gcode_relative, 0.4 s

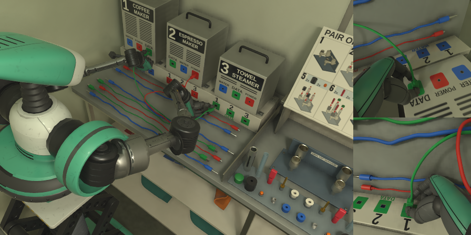R 665 -186 37, 77 -62 -17, -11 13 -98, 3, tips 13 34 124, 16 59 126, 6 45 62, -10 43 56, -22 42 50. L 688 212 141, 92 38 0, -1 4 100, 2, tips 16 -36 124, 18 -60 126, 7 -45 63, -10 -43 56, -22 -42 50. Base. Camera -243 -651 983, 58 41 -71, 61 -79 4

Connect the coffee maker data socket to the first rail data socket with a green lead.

T1 G91 G1 X-1.0 Y-3.9 Z-0.5 A6.8 B-6.9 C5.9 S0.0
T1 M100 (thumb) 1.3 -0.2 0.8
T1 M100 (little) 0.7 0.0 1.1
T2 G91 G1 X0.0 Y0.0 Z0.0 A0.0 B0.0 C0.0 S0.0
